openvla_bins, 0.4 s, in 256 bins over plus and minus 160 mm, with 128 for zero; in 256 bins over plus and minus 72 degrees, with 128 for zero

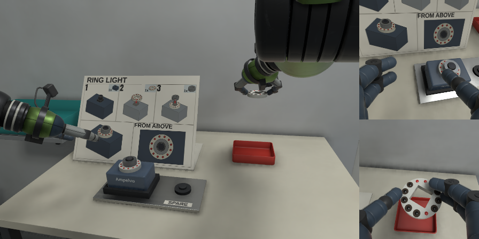R 229 -89 768, 20 29 94, 98 -12 -17, 44, tips 0 -32 145, 12 22 145, -12 37 147. L -241 39 630, 38 27 88, 90 11 -42, 62, tips 0 40 145, 12 -39 146, -12 -39 147. Base. Camera 419, -5 -94 -34

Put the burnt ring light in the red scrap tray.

129 152 136 128 128 128 59 128 128 128 128 128 128 128 128 128 128 128 128 128 128 128 126 128 128 128 128 128 128 128 128 128 128 128 128
